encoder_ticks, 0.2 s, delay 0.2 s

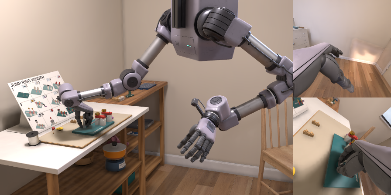R joints 33 5 49 -17 -112 144, 468 -397 44, 0 0 -100, -87 -50 0, 17, tips 14 31 124, 22 63 125, 5 62 125, -12 42 56, -28 39 51. L joints -58 14 126 -68 -41 147, 243 364 165, 72 -6 -69, -24 -95 -17, 96, tips 15 12 123, 26 -105 124, 5 -106 125, -16 -106 122, -40 -102 103. Torso joints 622. Base. Camera 700 1389 619, -30 -92 -24, -95 31 -2
2420,2106,2601,1860,771,3689,17,14,31,124,22,63,125,5,62,125,-12,42,56,-28,39,51,1385,2205,3478,1274,1585,3724,96,15,12,123,26,-105,124,5,-106,125,-16,-106,122,-40,-102,103,622,0,0,2048

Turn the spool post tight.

2398,2099,2635,1819,786,3619,19,14,29,124,22,64,125,5,63,125,-12,41,56,-28,39,51,1385,2204,3478,1274,1586,3724,96,15,12,123,26,-105,124,5,-106,125,-16,-106,122,-40,-102,103,622,0,0,2048
